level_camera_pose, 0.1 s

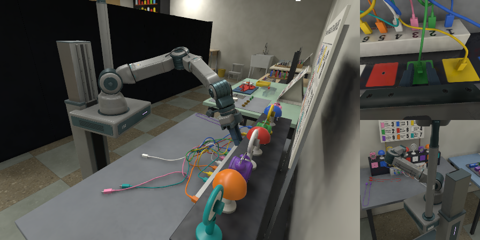R 257 387 654, 40 87 -29, 56 2 83, 26. Camera 526, 2 42 91, 100 -4 0
R564597414540587471556502583026

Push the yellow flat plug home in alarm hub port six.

R560593415
